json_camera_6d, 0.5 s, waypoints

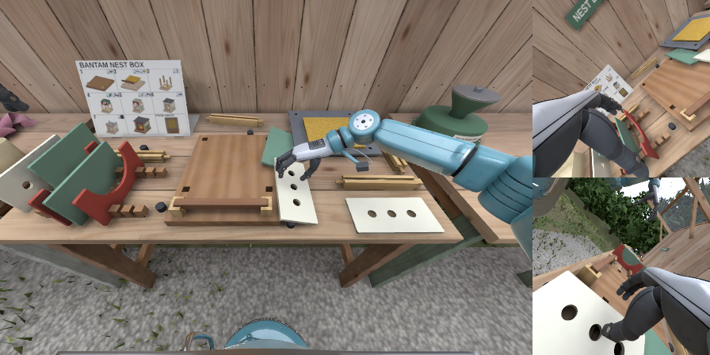R 79 -8 544, -32 63 71, -95 -20 -26, 57, tips 15 11 124, 24 83 125, 6 83 125. L -399 -73 246, 0 67 74, 0 74 -67, 96, tips 15 12 123, 23 -106 124, 6 -106 125. Base. Head 0 48. Camera 492, 0 -67 -74
{"right": {"position": [0.079, -0.008, 0.544], "rotation": [0.019, 0.754, -0.657, -0.946, -0.199, -0.256], "gripper": 0.057, "thumb": [0.015, 0.011, 0.124], "index": [0.024, 0.083, 0.125], "middle": [0.006, 0.083, 0.125]}, "left": {"position": [-0.399, -0.073, 0.246], "rotation": [1.000, 0.001, 0.000, -0.001, 0.744, -0.669], "gripper": 0.096, "thumb": [0.015, 0.012, 0.123], "index": [0.023, -0.106, 0.124], "middle": [0.006, -0.106, 0.125]}, "base": [0.000, 0.000, 0.000], "head": [0.001, 0.838]}

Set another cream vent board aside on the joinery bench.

{"right": {"position": [0.058, 0.021, 0.581], "rotation": [0.038, 0.756, -0.653, -0.944, -0.187, -0.272], "gripper": 0.057, "thumb": [0.015, 0.010, 0.124], "index": [0.024, 0.083, 0.125], "middle": [0.006, 0.083, 0.125]}, "left": {"position": [-0.399, -0.073, 0.245], "rotation": [1.000, 0.001, 0.000, -0.001, 0.744, -0.669], "gripper": 0.096, "thumb": [0.015, 0.012, 0.123], "index": [0.023, -0.106, 0.124], "middle": [0.006, -0.106, 0.125]}, "base": [0.000, 0.000, 0.000], "head": [0.000, 0.838]}
